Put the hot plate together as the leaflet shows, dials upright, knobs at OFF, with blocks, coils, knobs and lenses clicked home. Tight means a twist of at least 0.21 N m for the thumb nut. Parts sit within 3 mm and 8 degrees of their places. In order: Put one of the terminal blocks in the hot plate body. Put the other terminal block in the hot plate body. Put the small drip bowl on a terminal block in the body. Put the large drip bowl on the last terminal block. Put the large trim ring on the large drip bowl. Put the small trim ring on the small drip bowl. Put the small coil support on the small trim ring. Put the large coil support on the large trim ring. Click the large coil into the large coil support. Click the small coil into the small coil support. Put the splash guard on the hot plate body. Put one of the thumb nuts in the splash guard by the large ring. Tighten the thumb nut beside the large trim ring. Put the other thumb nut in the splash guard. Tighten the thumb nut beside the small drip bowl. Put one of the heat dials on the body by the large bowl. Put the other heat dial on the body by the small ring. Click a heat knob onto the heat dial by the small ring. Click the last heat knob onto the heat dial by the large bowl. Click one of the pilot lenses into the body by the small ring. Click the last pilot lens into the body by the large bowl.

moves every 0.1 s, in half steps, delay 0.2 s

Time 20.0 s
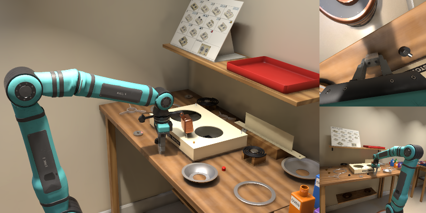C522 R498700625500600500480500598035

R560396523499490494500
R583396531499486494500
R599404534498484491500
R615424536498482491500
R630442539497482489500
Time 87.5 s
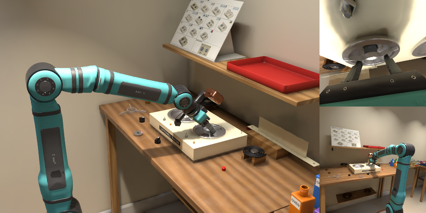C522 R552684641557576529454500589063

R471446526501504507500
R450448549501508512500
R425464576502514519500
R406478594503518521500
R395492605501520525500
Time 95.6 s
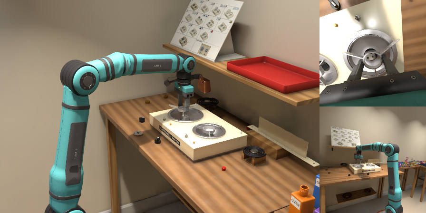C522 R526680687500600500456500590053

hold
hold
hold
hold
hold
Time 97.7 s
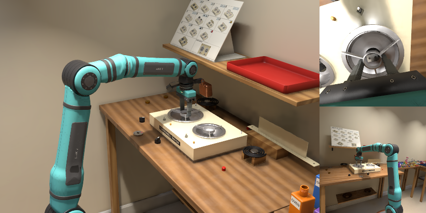C522 R528685686500600500454500589053

hold
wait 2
R496476498
R489454494
R470428484
R447412472
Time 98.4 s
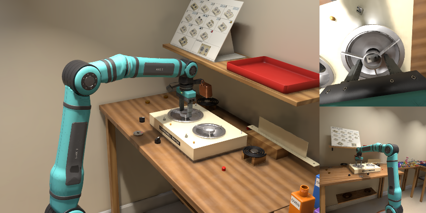C522 R528686686500600500454500589063

R425404461
R413404455
R411406454
R416412457
R431426464
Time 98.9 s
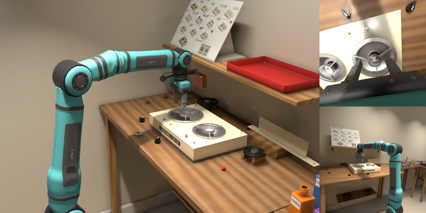C522 R518671681500600500454500589063

R448444473
R468464483
hold
hold
hold
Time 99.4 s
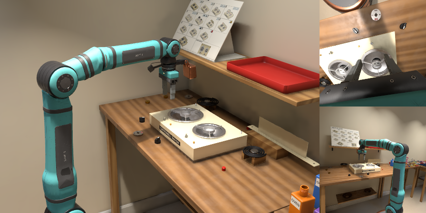C522 R506658675500600500454500589063

hold
B500501500
B501508500
B503522500
B505539500
B507551500
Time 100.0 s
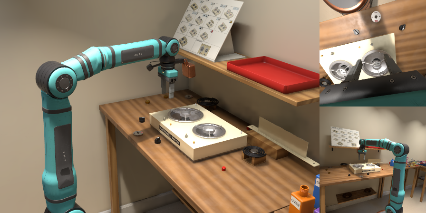C522 R505657675500600500454500589063

B508558500
B509559500
B508555500
B506545500
B504531500
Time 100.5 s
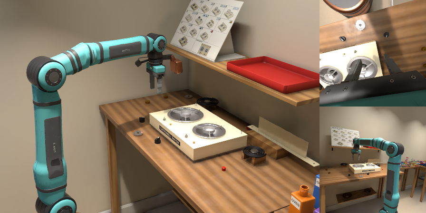C522 R489657695500600500454500589063

B502515500
R503498495500500500500
hold
hold
R497498501
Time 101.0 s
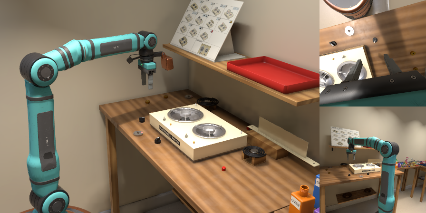C522 R481657706500600500454500589063

hold
hold
hold
R514508507502488492500
R533518519506474485491
R555534533508458472500
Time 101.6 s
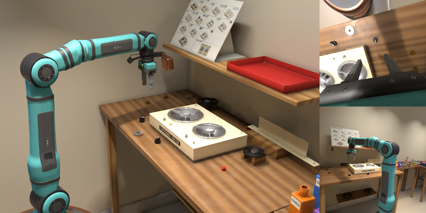C522 R481657705500600500454500589063

R572542544509446464490
R582548551507440457500
R585550554505436454491
R587550555500436452500
R587550555497438450491
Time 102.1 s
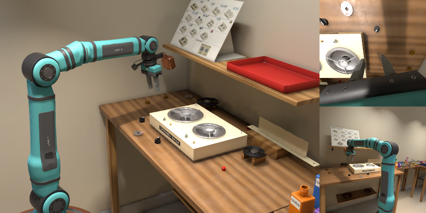C522 R491663711515599506434506575045

R589550554495440450500
R590548554490440448500
R590550556489442446500
R589550556485442445500
R589552556481444445500
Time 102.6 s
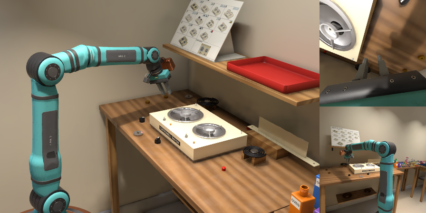C522 R509673723543589516415534540027

R588552554479446444500
R591554555475450443500
R593554555473452440500
R593556551474458442500
R590554549476462448500
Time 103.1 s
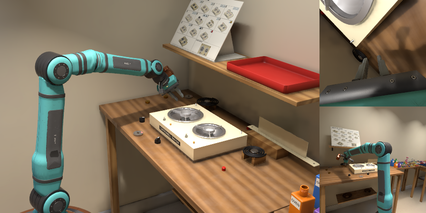C522 R525682732563574524423563507027

R577548539482472460500
R560536528
R537522515496492486500
hold
hold
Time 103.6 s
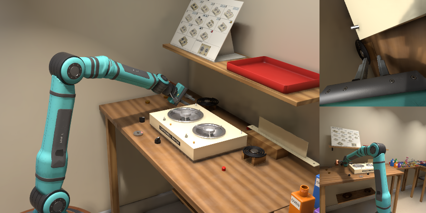C522 R541692741577556530447583481027

R500498500
hold
hold
R515498506
R532500512
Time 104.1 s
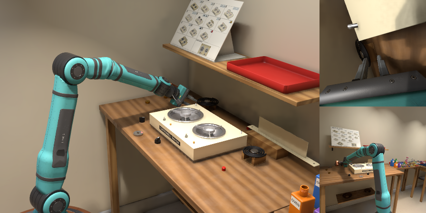C522 R544694742578554531450584480027

R543502517498498499500
R542504519
R530500512
R517498507
hold
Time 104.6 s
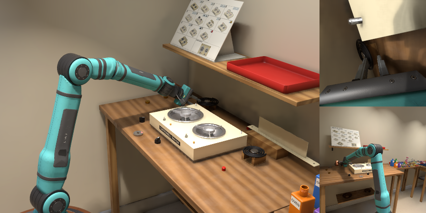C522 R550695745578554531450584479027

R500496500500500500473
hold
hold
hold
hold
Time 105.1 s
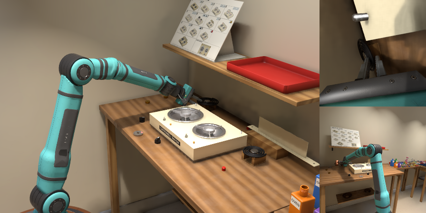C522 R551693745579553532451585480016

hold
R504484502
R511460505
R517434507
R519422506
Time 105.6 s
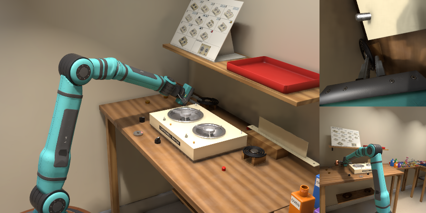C522 R552692745580552532452586480015

R513418499499504508500
R506422492498510510500
R493430475498522514500
R480438458496532516500
R474450443494542517500
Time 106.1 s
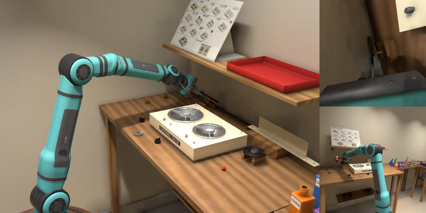C522 R554677745578556528448583481007

R471460438493548517500
R471468437491552512500
R470472435492554509500
R469474435491554505500
R468474433490554503500
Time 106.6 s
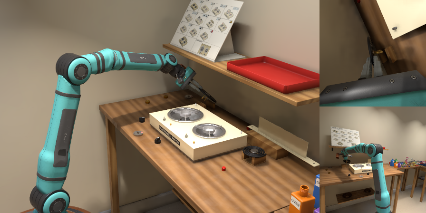C522 R550671735576565505436576493007

R468474433488554500500
R466478435488554496500
R465480439487554493500
R464482440487554490500
R463486442485554487500
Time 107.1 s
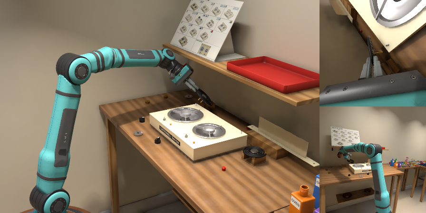C522 R544667723571566474434575511007

R461490444484552483500
R461492447482552480500
R460492448482550479500
R460494452479548476500
R462496452478546473500
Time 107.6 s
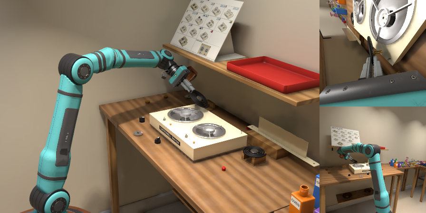C522 R537666713562557445447581524007

R461496453477544469500
R462498453476542468500
R462500453475540466500
R461508454474536465500
R463516458473532465500
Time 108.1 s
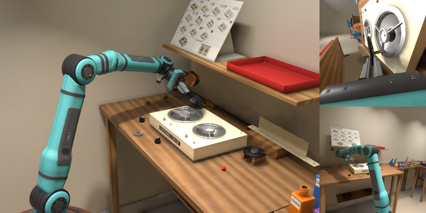C522 R530666703548536420471592524007

R466524461476528465500
R475534471479520472500
R482538481487512482500
R490532489492506490500
hold
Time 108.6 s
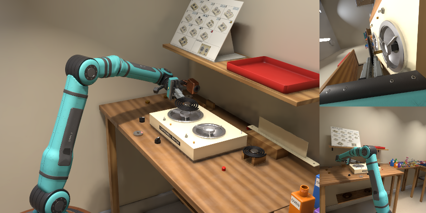C522 R524671696538516409492599514007

hold
hold
hold
R500504500
R500512500499500497500
R498516499
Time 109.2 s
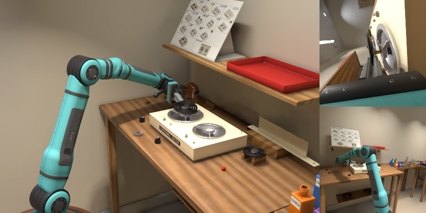C522 R523674696538514409494599513007

R498516499
R498514499
R499512497498500499500
hold
hold
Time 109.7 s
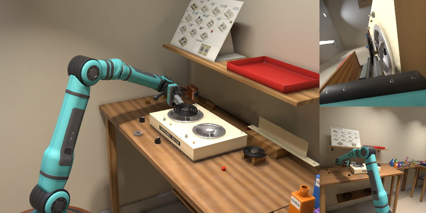C522 R524677696538514409495599513007

hold
hold
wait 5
R499498497500500500510
R499498497500500500509
hold
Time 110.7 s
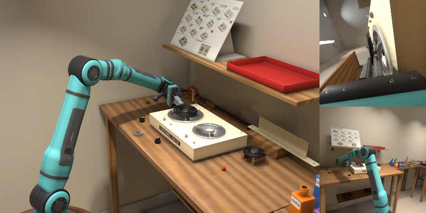C522 R524678696538514408495599513018

hold
R497496503
R492496514
R487496527
R484498535
R482494538502500501500
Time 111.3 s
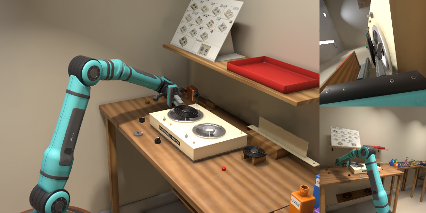C522 R523678697538514408495599513017

R483486536506500502500
R487478527514500508500
R494474510525500512500
R499474493534498518495
R504476477543498521500
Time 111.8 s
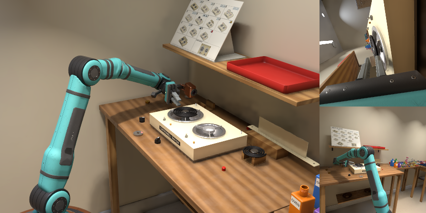C522 R520676703537520409492598518016

R507480470548498524489
R508486466552498525500
R508490466554496526500
R508494466556494528500
R509496464557494529500
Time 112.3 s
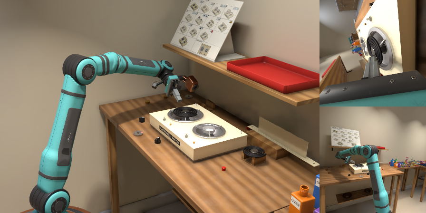C522 R522673699533551420477586546000

R509498464561494529500
R511500465565494532500
R513502466567494531500
R515502467569492533500
R516504470570492531500
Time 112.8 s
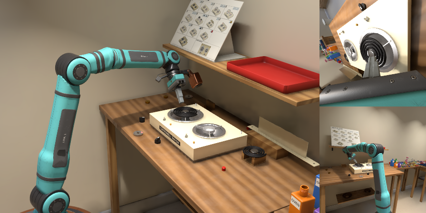C522 R523673693523580444462560570000

R516506472569492529500
R515508474565492528500
R512512479554494522500
R509514484541496517500
R503514490526498511500
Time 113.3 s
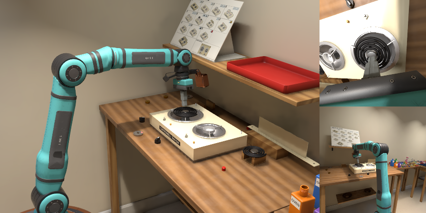C522 R527675687506599485450516585000

hold
hold
hold
hold
hold
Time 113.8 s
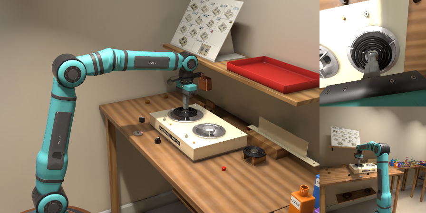C522 R528678685500600500448500585000

hold
hold
R496498502
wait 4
R496506500
R497516498
R497526498
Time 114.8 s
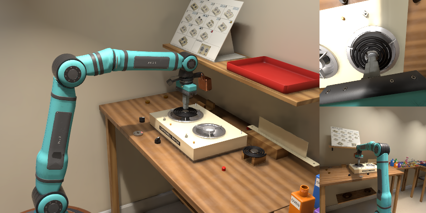C522 R528678686500600500448500585000

R497530498
R496532500
R497532501
R497534501
R497532501
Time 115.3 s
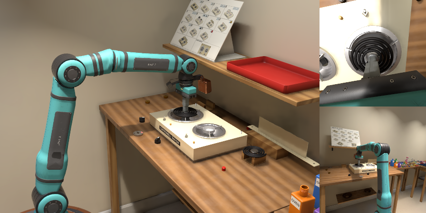C522 R527681686501600500448500585000

R497514501
R497496501
R497492501
hold
hold
